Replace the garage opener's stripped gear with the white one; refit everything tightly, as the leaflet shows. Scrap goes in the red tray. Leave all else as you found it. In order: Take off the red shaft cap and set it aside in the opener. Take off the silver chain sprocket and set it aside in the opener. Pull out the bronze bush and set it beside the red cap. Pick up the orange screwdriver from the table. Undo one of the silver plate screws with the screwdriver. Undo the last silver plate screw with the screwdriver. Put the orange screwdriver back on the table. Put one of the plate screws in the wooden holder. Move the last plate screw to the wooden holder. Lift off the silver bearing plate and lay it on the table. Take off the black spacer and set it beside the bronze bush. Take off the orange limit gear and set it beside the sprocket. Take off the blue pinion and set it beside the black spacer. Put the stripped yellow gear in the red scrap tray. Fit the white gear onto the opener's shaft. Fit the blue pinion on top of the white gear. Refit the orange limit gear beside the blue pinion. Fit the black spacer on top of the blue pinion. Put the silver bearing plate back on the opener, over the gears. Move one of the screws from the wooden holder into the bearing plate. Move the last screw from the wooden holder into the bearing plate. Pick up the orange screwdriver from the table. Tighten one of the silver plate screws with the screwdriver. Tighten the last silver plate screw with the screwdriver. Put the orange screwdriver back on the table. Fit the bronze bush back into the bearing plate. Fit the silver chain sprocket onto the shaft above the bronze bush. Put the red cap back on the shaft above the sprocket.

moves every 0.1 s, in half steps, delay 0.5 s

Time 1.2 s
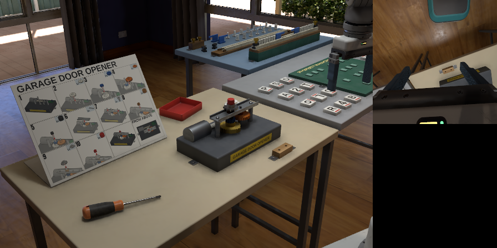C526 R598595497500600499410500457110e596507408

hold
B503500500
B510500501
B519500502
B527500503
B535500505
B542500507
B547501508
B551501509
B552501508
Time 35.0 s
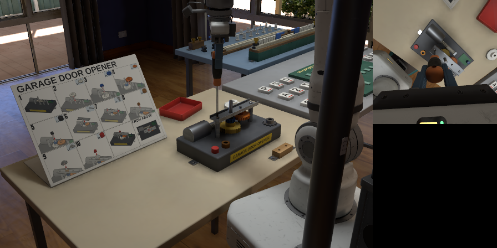C526 R516591530500600500514500599031e565507455

R500508500501384498500
R500508500501384498500
R500508500501384498500
R500508500501384498500
R501508503501384498500
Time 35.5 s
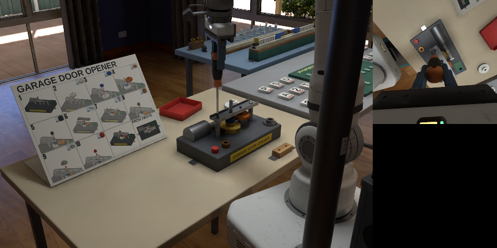C526 R516591530500600500454500589031e565507455

R501508503501384498500
R499508502501384498500
R500508500501384498500
R500508500503384499500
R502508501502384501500
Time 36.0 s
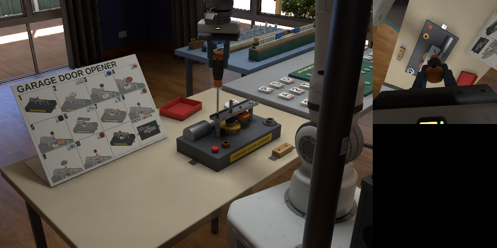C526 R516591530500600500400500504031e565507455

R501508503501384498500
R499508502501384498500
R499508502503384499500
R500508500503384499500
R499508502503384499500
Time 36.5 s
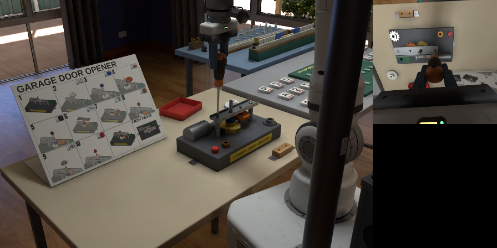C526 R516591530500600500447500416031e565507455

R499508502501384498500
R499508502500384500500
R499506502502390501500
R500500500502416501500
R500494500502452501500
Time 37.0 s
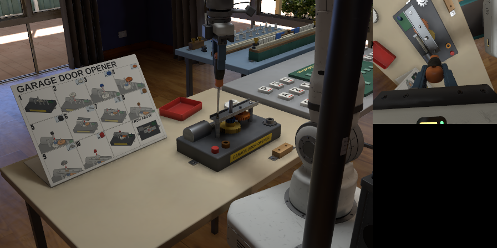C526 R516591530500600500546500411031e565507455

R500492500500518500500
R500494500500580500500
R500498500500608500500
R500500500499612502500
R500498500499612502500
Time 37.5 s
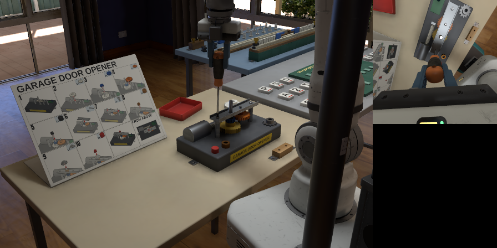C526 R516590530500600500596500472031e565507455

R500500500497612501500
R500500500498614499500
R500500500498614499500
R498498499499614502500
R500498500499612502500
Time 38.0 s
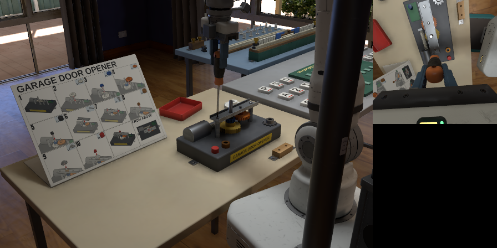C526 R516590530500600501538501408031e566507454

R501500498500612500500
R500500500500614500500
R498500499499614502500
R500498500499614502500
R500500500497614501500
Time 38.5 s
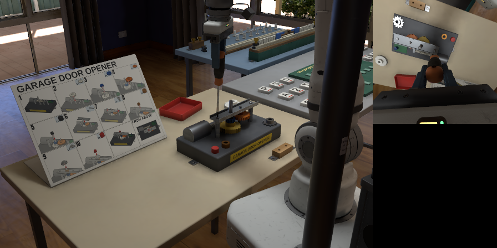C526 R516590530500600500439500421031e565507455

R500500500497612501500
R500500500500612500500
R500498500500614500500
R500498500499614502500
R500500500499614502500
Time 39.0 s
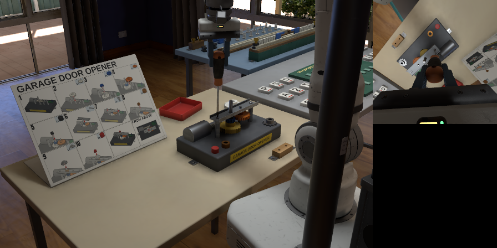C526 R516590530500600500401500513031e565507455

R500500500500612500500
R500498500500604500500
R500498500500568500500
hold
R500500500500504500500
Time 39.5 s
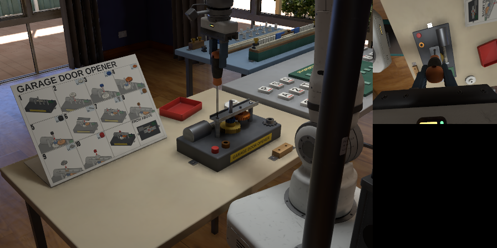C526 R516590530500600500462500592031e565507455

hold
R500502500500502500500
R500506500500516500500
R500512500500520500500
R500510500500474500500
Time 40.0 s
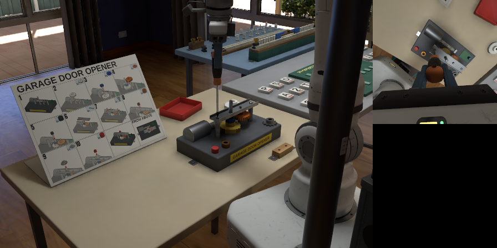C526 R516590530500600500512500599031e565507455

R500508500500420500500
R500508500500392500500
R500508500500386500500
R500508500501384498500
R500508500501384498500
R500508500501384498500
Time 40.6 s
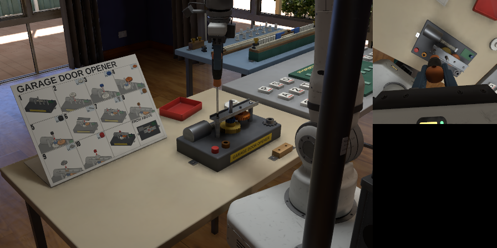C526 R516591530500600500503500600031e565507455

R500508500500384500500
R500508500501384498500
R500508500501386498500
R499508502501386498500
R501508503500384500500
